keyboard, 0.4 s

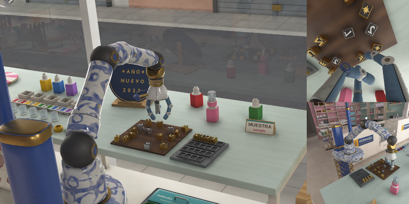R -52 886 1907, -1 100 0, 8 0 100, 38, tips 0 28 103, 23 13 146, -23 13 147. Base. Camera 938, -3 39 92, 100 9 0

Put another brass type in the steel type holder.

> f15 s2
